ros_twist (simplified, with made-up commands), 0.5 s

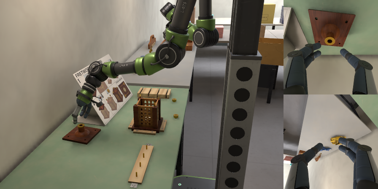R 273 -558 1103, 25 -43 -87, 78 62 -9, 40, tips 0 -29 146, 12 28 147, -12 28 147. L 592 225 877, 37 -5 -93, 14 99 0, 50, tips 0 34 146, 12 -33 147, -12 -33 147. Base. Camera 43 1246 1441, 22 -90 -38, -97 -23 -3

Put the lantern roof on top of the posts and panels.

right_twist: {linear: {x: 0.000, y: 0.000, z: 0.000}, angular: {x: 0.00, y: 0.00, z: 0.00}}
right_gripper: {position: 0.040}
right_thumb: {thumb_x: 0.000, thumb_y: 0.000, thumb_z: 0.000}
right_index: {index_x: 0.000, index_y: 0.000, index_z: 0.000}
right_middle: {middle_x: 0.000, middle_y: 0.000, middle_z: 0.000}
left_twist: {linear: {x: -0.003, y: -0.002, z: -0.058}, angular: {x: 0.00, y: 0.00, z: 0.00}}
left_gripper: {position: 0.050}
left_thumb: {thumb_x: 0.000, thumb_y: 0.000, thumb_z: 0.000}
left_index: {index_x: 0.000, index_y: 0.000, index_z: 0.000}
left_middle: {middle_x: 0.000, middle_y: 0.000, middle_z: 0.000}
cmd_vel: {linear: {x: 0.000, y: 0.000}, angular: {z: 0.000}}
